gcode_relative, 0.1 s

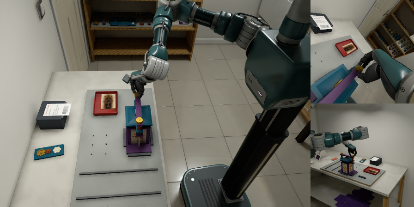R 497 -167 235, 0 1 -100, 31 -95 0, 17, tips 16 30 124, 24 63 125, 5 61 125, -10 43 56, -22 42 51. Base. Camera 609 552 916, -18 -68 -71, -98 20 6

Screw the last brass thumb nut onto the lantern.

G91 G1 X-0.1 Y0.3 Z-0.9 A0.1 B0.2 C1.4 S2.8
M100 (thumb) -1.4 -3.9 1.1
M100 (index) 0.0 2.1 0.1
M100 (middle) 0.0 2.3 1.0
